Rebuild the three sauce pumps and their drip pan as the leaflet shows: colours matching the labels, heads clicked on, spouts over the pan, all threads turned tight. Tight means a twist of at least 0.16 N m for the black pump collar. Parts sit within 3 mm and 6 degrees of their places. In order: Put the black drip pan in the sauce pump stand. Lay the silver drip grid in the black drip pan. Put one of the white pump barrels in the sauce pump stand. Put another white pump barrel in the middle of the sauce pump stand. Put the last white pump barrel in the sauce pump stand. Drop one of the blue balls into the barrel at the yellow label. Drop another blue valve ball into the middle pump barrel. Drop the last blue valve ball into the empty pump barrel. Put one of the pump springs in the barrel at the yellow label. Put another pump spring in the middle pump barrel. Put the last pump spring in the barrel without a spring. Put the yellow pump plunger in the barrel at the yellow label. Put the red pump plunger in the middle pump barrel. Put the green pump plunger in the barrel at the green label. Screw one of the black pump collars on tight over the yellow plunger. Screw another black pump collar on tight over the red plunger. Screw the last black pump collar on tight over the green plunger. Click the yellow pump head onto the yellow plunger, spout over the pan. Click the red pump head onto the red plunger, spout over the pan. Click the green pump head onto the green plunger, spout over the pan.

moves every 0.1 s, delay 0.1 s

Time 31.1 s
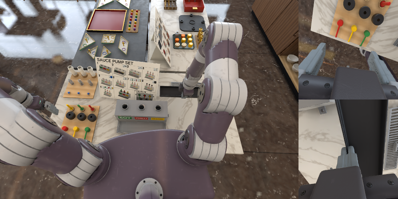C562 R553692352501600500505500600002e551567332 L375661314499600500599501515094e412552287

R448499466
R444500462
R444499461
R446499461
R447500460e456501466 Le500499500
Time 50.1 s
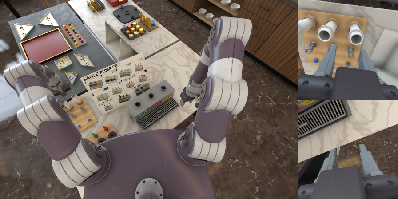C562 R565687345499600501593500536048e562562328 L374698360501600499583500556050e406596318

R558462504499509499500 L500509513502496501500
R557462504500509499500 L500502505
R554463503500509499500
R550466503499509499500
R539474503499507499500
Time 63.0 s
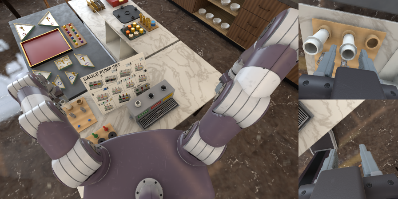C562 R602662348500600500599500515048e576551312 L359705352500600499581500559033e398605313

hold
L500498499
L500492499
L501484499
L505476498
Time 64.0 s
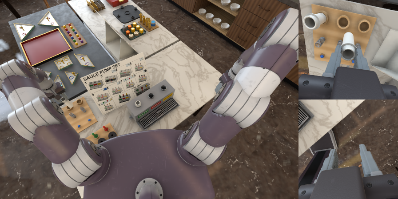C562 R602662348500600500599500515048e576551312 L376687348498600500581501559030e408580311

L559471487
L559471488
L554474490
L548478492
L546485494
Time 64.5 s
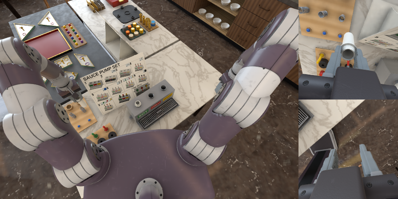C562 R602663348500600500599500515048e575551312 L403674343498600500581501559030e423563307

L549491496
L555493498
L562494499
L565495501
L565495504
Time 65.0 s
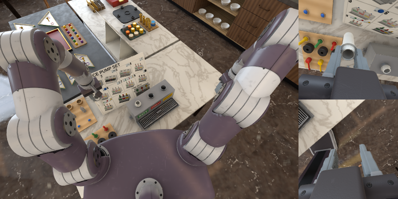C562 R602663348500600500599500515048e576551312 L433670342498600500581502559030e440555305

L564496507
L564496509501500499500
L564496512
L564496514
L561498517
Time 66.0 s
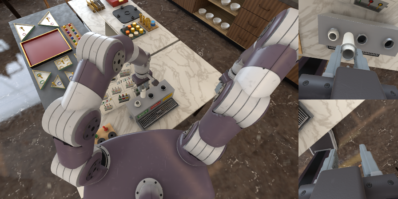C562 R601663348500600500599500515048e575551312 L497668358499600499581501559030e477564312

L526509512
L518506508
L508503503
L501500499
hold
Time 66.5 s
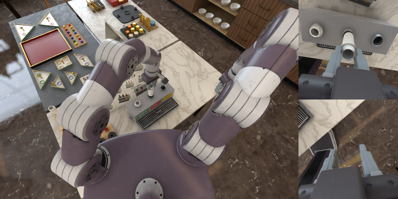C562 R601663348500600500599500515048e575551312 L505671362500600500581500559030e482569314

hold
hold
hold
hold
hold
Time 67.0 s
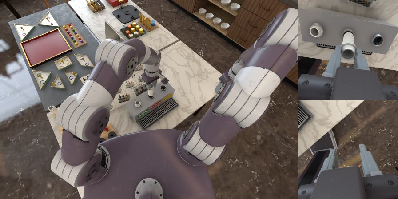C562 R601663348500600500599500515048e575551312 L505671362500600500581500559030e482569314

hold
L499505497
L499510497
L499512498
L499514498
L499521498
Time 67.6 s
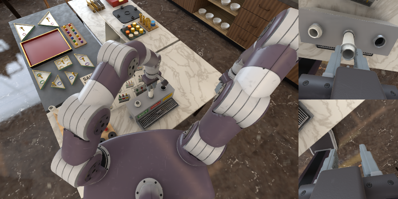C562 R601663348500600500599500515048e575551312 L505675361500600500581501559030e482572315

L499527499
L499531499
L499532499
L499525499
L499516499
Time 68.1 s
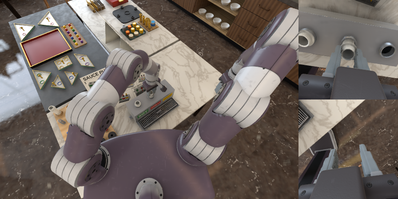C562 R601663348500600500599500515048e575551312 L505692361499600499581501559030e485584320

L499507498
hold
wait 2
L499499499
hold
hold
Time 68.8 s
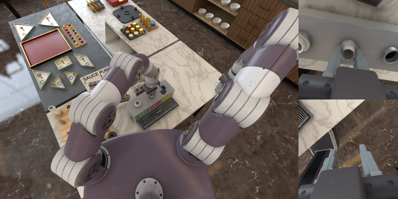C562 R601663348500600500599500515048e575551312 L505695361499600500581500559030e485586321

hold
L499499499500500500520
hold
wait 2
L500497499
L499491499
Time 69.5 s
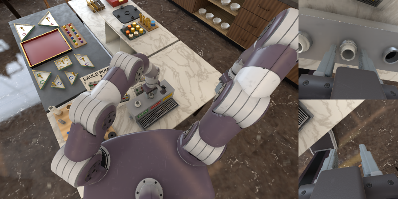C562 R601663348500600500599500515048e575551312 L505695361499600500581501559050e485585320

L495485498
L485483497
L472483495
L456485493
L444486493
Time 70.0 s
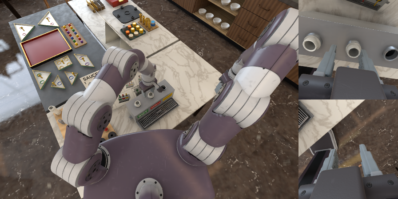C562 R601663348500600500599500515048e575551312 L499688360500600500581500559050e480578319

L438486492
L436485491
L436485490
L436485491
L436485491
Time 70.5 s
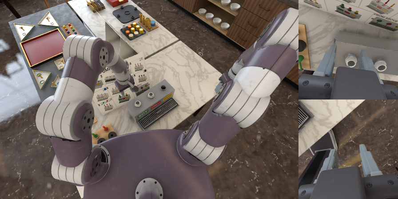C562 R602663348500600500599500515048e575551312 L466680356500600501581499559050e461566316

L435485491
L435485492
L435485492
L436486492
L437487492
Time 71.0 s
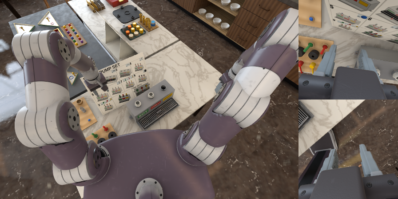C562 R602663348500600500599500515048e576551312 L427672352500600501581499559050e436559309

L442489492
L447495493
L452504493499500500500
L452513494
L447523494500500501500
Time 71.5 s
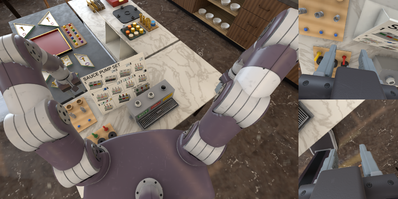C562 R602663348500600500599500515048e576551312 L398670348501600500581499559050e420564307

L443529493
L442531492
L442532492
L442532492
L444531492
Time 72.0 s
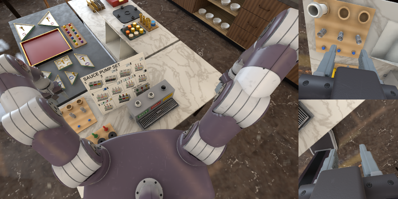C562 R602662348500600500599500515048e576551312 L370684344501600500581499559050e404579308

L450528493
L459523495
L472515496
L484509497
L493503499
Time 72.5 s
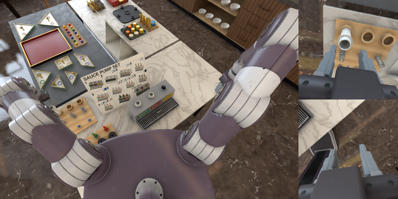C562 R602662348500600500599500515048e576551312 L346698341501600500581499559050e392602306

L499500500
hold
hold
hold
hold
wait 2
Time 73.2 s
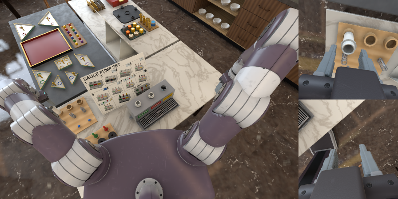C562 R602662348500600500599500515048e576551312 L344699341500600500581500559050e391604305

L501504499
L501510499
L501512499
L501512499
L501507499
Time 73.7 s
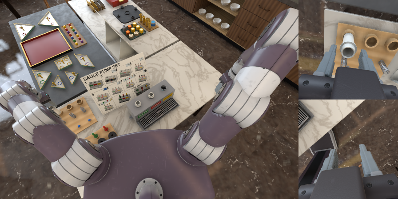C562 R602662348500600500599500515048e576551312 L344704341500600500581500559050e390609306

hold
hold
L500498499500500500474
hold
hold
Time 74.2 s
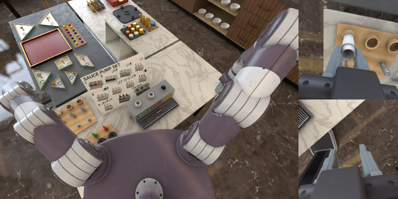C562 R602662348500600500599500515048e576551312 L344704341500600500581500559030e390610306

hold
L501498499
L501492499
L501484500
L505476499
L511472498
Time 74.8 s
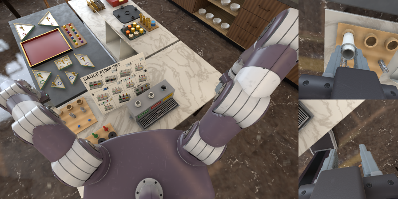C562 R602662348500600500599500515048e576551312 L345699341499600500581500559030e391603305

L525475496
L541479494
L553479494500499499500
L561477494499498499500
L564477495
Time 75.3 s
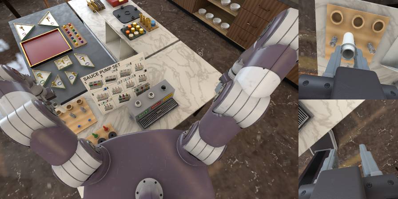C562 R602662348500600500599500515048e576551312 L368686339499600500580501560030e403579306

L564479496500499499500
L564479497
L564479498499499498500
L564479500499499498500
L564480501500499499500
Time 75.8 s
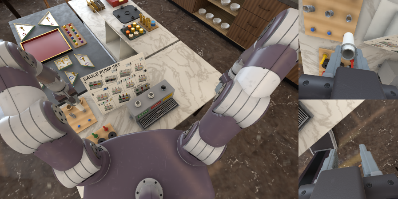C562 R602663348500600500599500515048e576551312 L403675339499600500579501561030e424561305

L565484503500498499500
L565489504
L565492505500499498500
L566494507500499498500
L565494509500499499500
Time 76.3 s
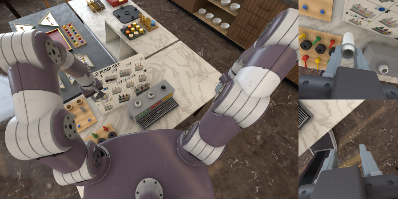C562 R602663348500600500599500515048e575551312 L439669342498600500577501563030e445554304

L565494510500499499500
L565495512500499498500
L563495513500499498500
L558495513501499498500
L551496512501499499500
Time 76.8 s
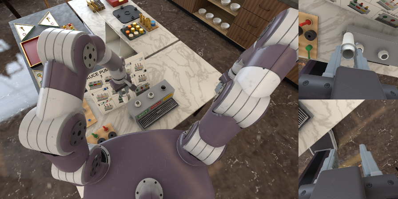C562 R602663348500600500599500515048e575551312 L470667349499600500576501565030e461555306

L536497509500499499500
L521498505
L510498502
hold
hold
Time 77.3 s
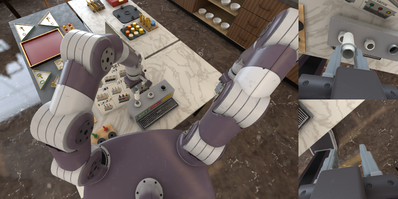C562 R601663348500600500599500515048e575551312 L485666352500600499576501565030e470558307

hold
hold
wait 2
L498499498
hold
hold
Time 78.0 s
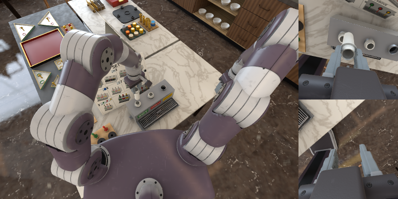C562 R601663348500600500599500515048e575551312 L484666352500600500576501565030e469558307

hold
B502497499
B508487495
L500500500 B515475491
B521464487
B526456484
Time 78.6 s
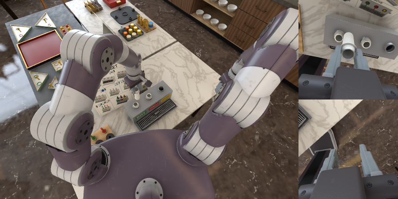C562 R603662349501600500599499515048e578551314 L486665353500600500576500565030e472558310

B528452482
B527453483
B523460485
B518470488
B511482493
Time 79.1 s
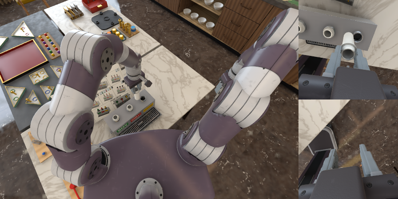C563 R601663347499600500599501515048e574550311 L483666351499600499576501565030e469558307

hold
hold
hold
hold
hold
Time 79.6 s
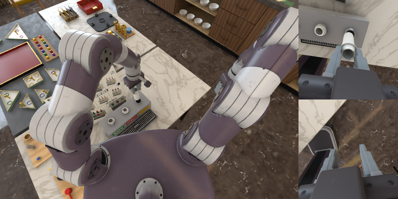C562 R602662348500600500599500515048e576551313 L484666352500600500576500565030e470558308

hold
hold
hold
hold
hold
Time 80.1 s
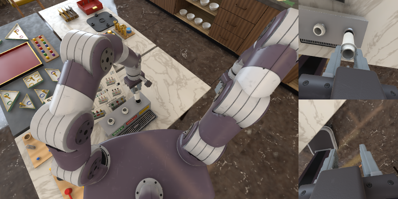C562 R601663348500600500599500515048e575551312 L484666352500600500576501565030e469558307

L501505499
L502510499501500499500
L502511499
L501510499
L500506498500499500500
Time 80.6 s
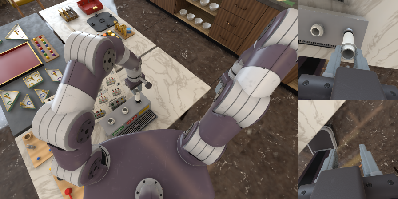C562 R601663348500600500599500515048e575551312 L485670352500600500576500565030e470561309

hold
hold
L499504498
L499510498
L499513498
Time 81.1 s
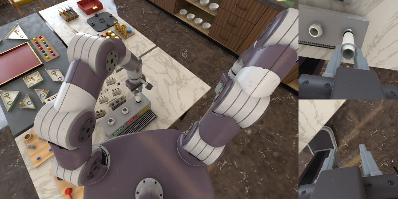C562 R601663348500600500599500515048e575551312 L485672352500600500575500566030e471562310

L499514498
L500519499
L500527499
L499531499
L499532499
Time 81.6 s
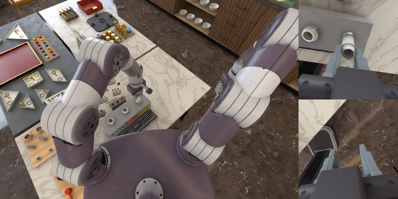C562 R601663348500600500599500515048e575551312 L486685352500600500575500566030e473572316

L499525499
L499516498
L499507498
hold
hold
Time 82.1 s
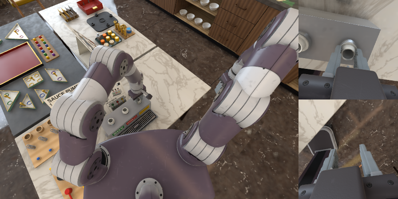C562 R601663348500600500599500515048e575551312 L485695352500600500575500566030e474578319

hold
L499500499500501500513
hold
hold
hold
L499495499
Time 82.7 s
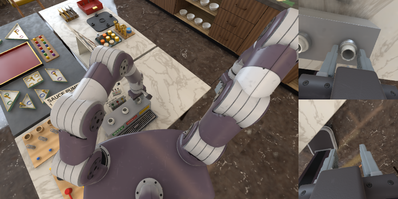C562 R601663348500600500599500515048e575551312 L485695352500600500576500565043e474578319

L499487499
L493484496
L483487491
L470492485
L455496478
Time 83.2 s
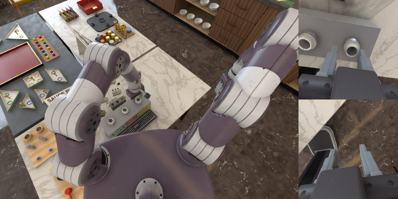C562 R601663348500600500599500515048e575551312 L480690350500600500576500565043e469571316

L444499472
L440500470
L439502469
L438505469
L439508470
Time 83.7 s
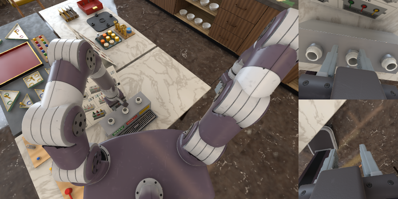C562 R602663348500600500599500515048e575551312 L449690335501600501576499565043e447567313

L439511470
L439513470499500500500
Re501500500 L439513470e449513484
L439514472e450515479
L440515470e451516478
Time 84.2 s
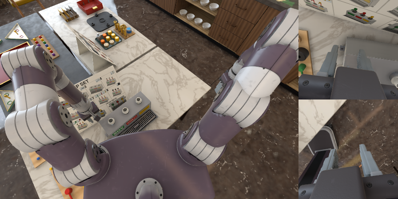C562 R602663348500600500599500515048e576551312 L416697318501600500576499565043e420572306

Re499500499 L439516470e454518474
L439517471
L439518471
L440521471
L445525473
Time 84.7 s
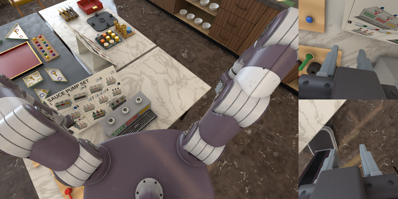C562 R602662348500600500599500515048e576550312 L383706302501600500576499565043e395584291

L452528477
L463526482
L477519488
L488510494
L496503497
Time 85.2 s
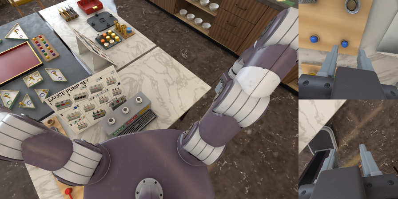C562 R602662348500600500599500515048e576550312 L364719293501600500576499565043e386597284

L500500499
hold
hold
L500500499
hold
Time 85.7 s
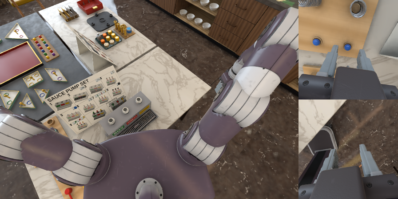C562 R602662348500600500599500515048e576550312 L363720293500600500576500565043e386598284

hold
hold
L501505499501500500478
L501511498
L501513498
L501511499
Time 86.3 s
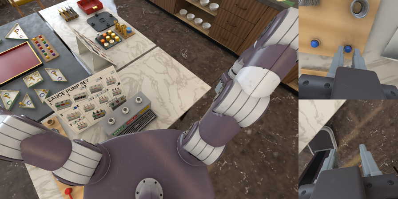C562 R602662348500600500599500515048e576550312 L363723292500600500576500565021e385600284

L501508499
L500505499
L500502499
hold
hold
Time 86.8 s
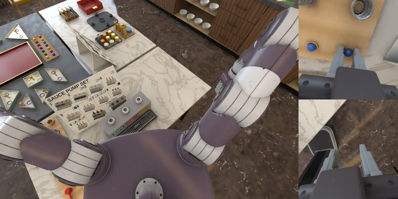C562 R602662348500600500599500515048e576550312 L363727292500600500576500565021e384604284

L500500499500500500491
hold
L501499499
hold
L500498500
L500492500
L502486500
